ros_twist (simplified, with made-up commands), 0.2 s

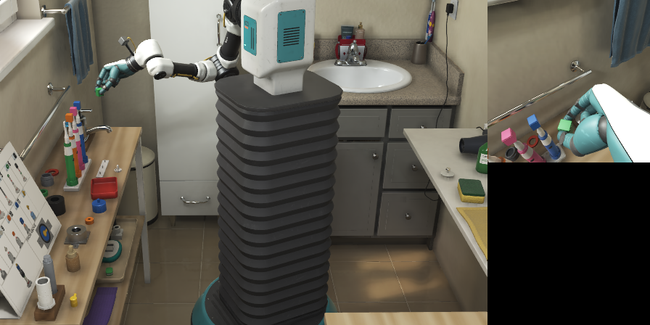R 452 -405 268, 68 20 -71, 28 -96 0, 6, tips 15 31 124, 16 59 126, 7 45 63, -11 43 56, -22 42 51. Base. Camera 937 1718 1040, -39 -80 -44, -90 44 0

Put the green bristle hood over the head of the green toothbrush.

twist: {linear: {x: 0.003, y: 0.016, z: 0.004}, angular: {x: -0.01, y: 0.00, z: 0.00}}
gripper: {position: 0.000}
thumb: {thumb_x: 0.000, thumb_y: 0.000, thumb_z: 0.000}
index: {index_x: 0.000, index_y: 0.000, index_z: 0.000}
middle: {middle_x: 0.000, middle_y: 0.000, middle_z: 0.000}
ring: {ring_x: 0.000, ring_y: 0.000, ring_z: 0.000}
little: {little_x: 0.000, little_y: 0.000, little_z: 0.000}
cmd_vel: {linear: {x: -0.003, y: 0.249}, angular: {z: 0.00}}
